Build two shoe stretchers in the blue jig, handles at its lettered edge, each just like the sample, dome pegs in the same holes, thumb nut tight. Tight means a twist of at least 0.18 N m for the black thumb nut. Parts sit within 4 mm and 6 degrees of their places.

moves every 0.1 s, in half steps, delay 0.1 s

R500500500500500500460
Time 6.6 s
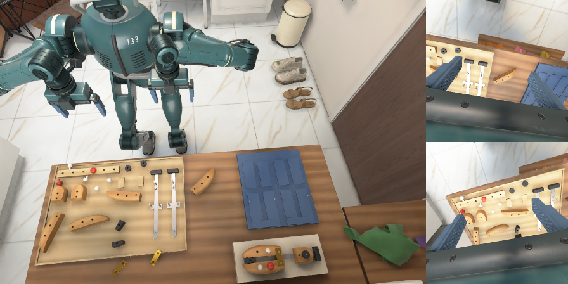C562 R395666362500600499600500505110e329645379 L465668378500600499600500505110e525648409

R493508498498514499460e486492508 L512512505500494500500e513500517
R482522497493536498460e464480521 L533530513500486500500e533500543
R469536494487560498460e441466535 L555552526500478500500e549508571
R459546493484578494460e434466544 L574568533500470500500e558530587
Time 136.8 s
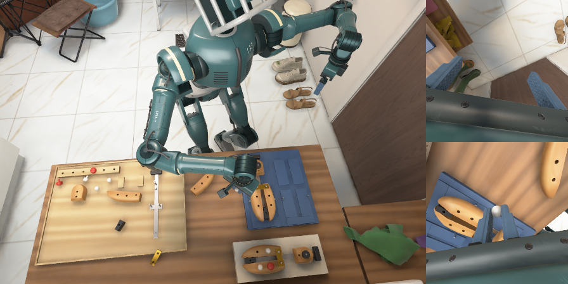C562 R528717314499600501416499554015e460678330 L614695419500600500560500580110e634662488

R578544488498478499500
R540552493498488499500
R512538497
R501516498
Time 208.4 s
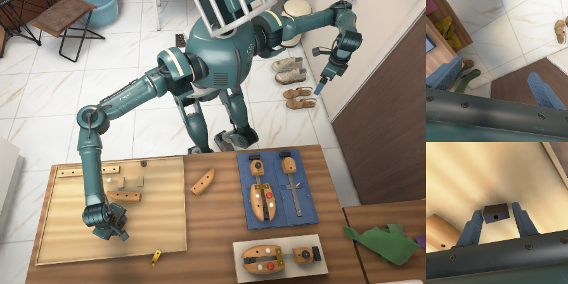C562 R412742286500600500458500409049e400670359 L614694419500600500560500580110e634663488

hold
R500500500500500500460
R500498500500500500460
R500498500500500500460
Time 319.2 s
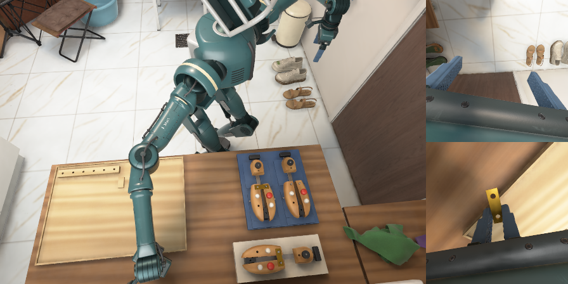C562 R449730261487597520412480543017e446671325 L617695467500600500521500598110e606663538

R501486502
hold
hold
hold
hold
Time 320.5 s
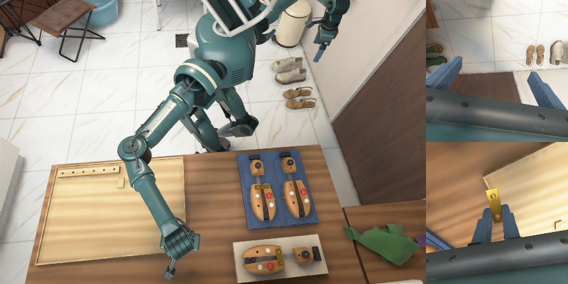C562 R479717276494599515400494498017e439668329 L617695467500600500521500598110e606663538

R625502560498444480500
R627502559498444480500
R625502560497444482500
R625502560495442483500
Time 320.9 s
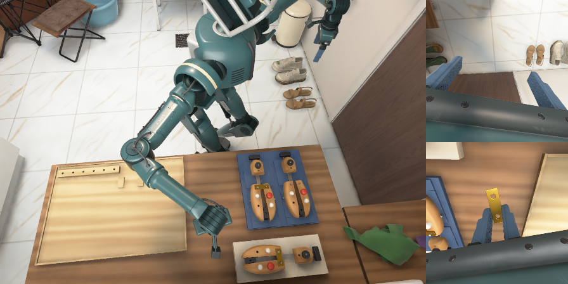C562 R505717288501599512409506458017e444669326 L617695467500600500521500598110e606663538

R625502558493442483500
R625502558493444483500e555502474 Le498500501
R623500559493444483500
R623498559491444484500
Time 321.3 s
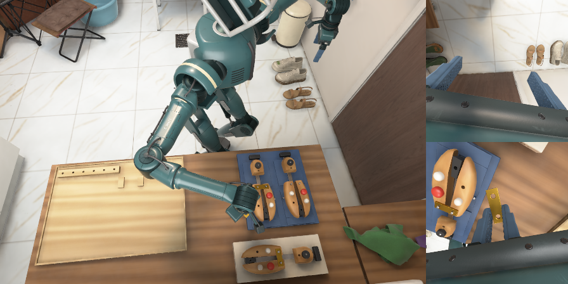C562 R530717300508599509435512425017e455670320 L617694467500600500521500598110e606663538

R623502559489444484500
R623500559489446484500
R623500559488446487500e591504482
R623502559486444487500e599504488
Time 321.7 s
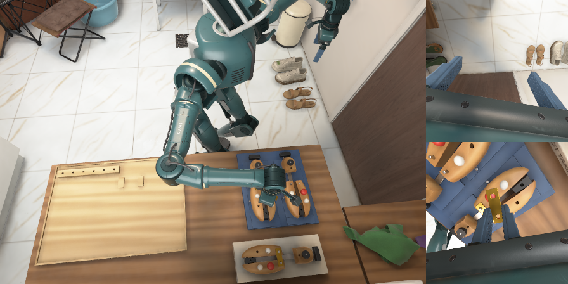C562 R556717313515599506471510405017e473672316 L616695467500600500521500598110e606663538

R620506557484444488500e598506495
R611518554486450487500e590510501
R577538536491466490500
R541550520495482495500
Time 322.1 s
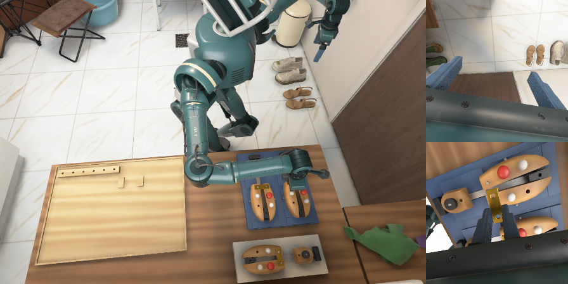C562 R578721324521598502506501400017e491674316 L617695467500600500521500598110e606663538

R514538504
R502516501500498500500
hold
hold
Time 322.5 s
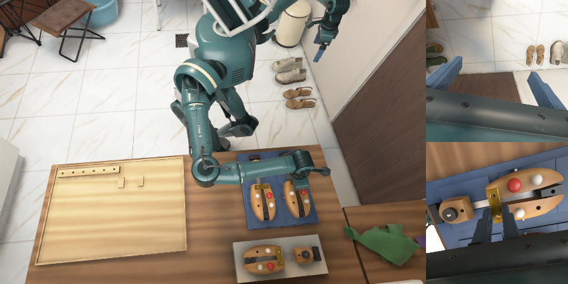C562 R580726325522598502509500400017e493676316 L617695467500600500521500598110e606663538

R499506498499502498500
R499512498498502499500
R498516499
R498516501
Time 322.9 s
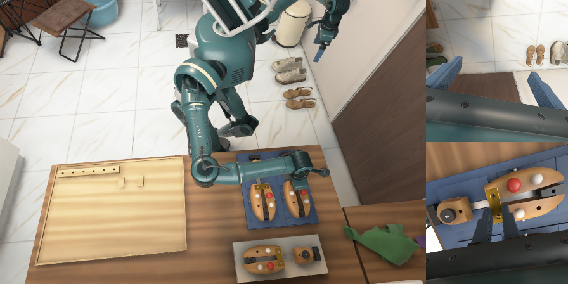C562 R580728324522597501508499400017e492676316 L617695467500600500521500598110e606663538

R498520501
R500524500
R500518500
hold
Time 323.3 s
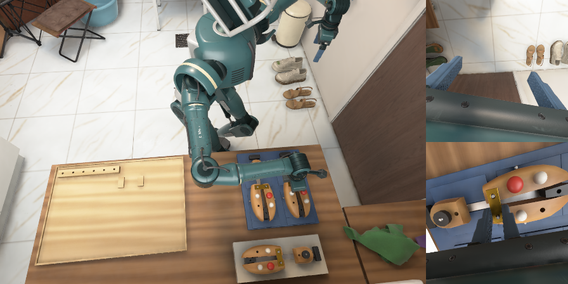C562 R580732324522597501508499400017e492678316 L616694467500600500521500598110e606663538

hold
R500506500500500500515
R500506500500500500507
hold
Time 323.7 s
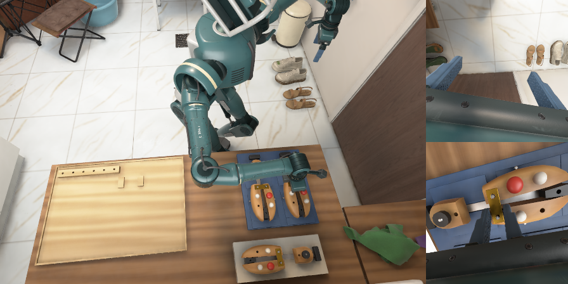C562 R580732324523597501508499400026e492678316 L616695467500600500521500598110e606663538

hold
R499490498
R499460498
R497420503
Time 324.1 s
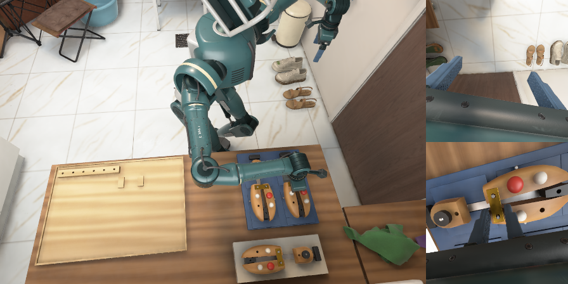C562 R580729324522597501508499400024e492677316 L617695467500600500521500598110e606663538

R490392509
R467398524500500500540
R437426547500500500540
R410460565500500500540e430480495
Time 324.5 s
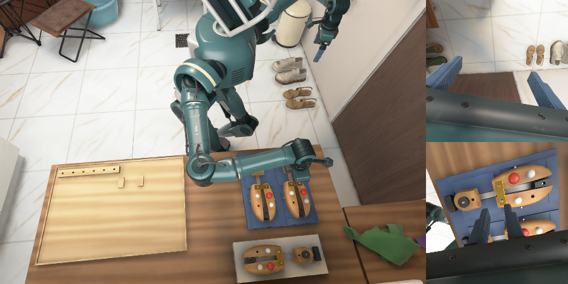C562 R573709329523597501508499400034e487670315 L617695467500600500521500598110e606663538

R400484572502500501532e420488502
R407498568e426494504
R424502555
R452502537
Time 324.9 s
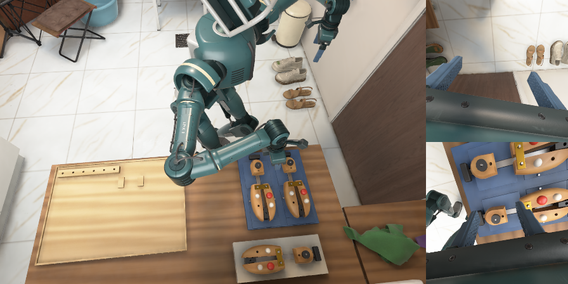C562 R554707343523597501508499400066e472668316 L616694467500600500521500598110e606664538

R478502517
hold
hold
hold
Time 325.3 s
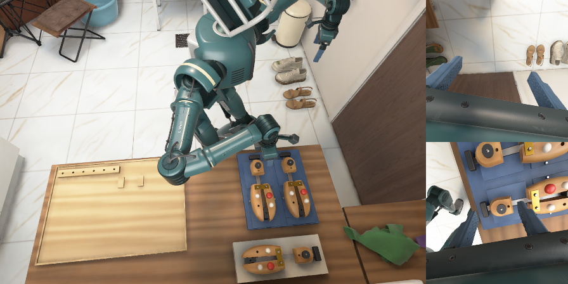C562 R551707345523597501508500400066e470668316 L617694467500600500521500598110e606664538

hold
hold
hold
hold
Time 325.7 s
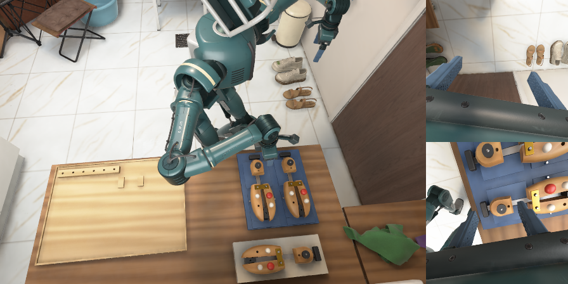C562 R551707345522597502508500400066e470668316 L617695467500600500521500598110e606664538

hold
hold
hold
hold
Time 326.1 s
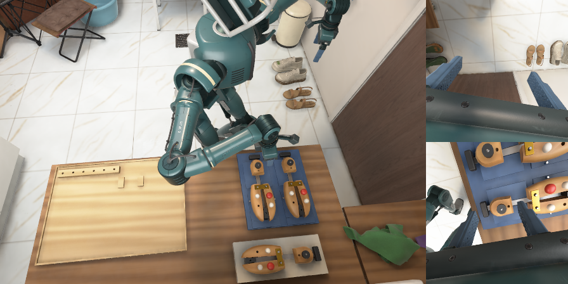C562 R551707345522597502508500400066e470668316 L617695467500600500521500598110e606664538

done
